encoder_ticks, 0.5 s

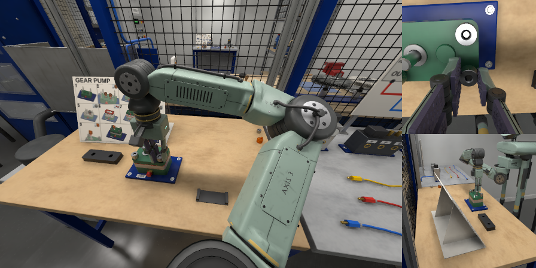R joints 32 113 -64 120 124 -99 96, 510 207 959, -1 0 -100, 1 -100 0, 19. Torso joints 554. Base. Camera 240 16 1295, 76 14 -63, 18 -98 0
2417,3334,1325,3413,3457,922,3135,19,554,0,0,2048

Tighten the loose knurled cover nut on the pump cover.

2423,3345,1319,3414,3462,931,3276,0,555,0,0,2048
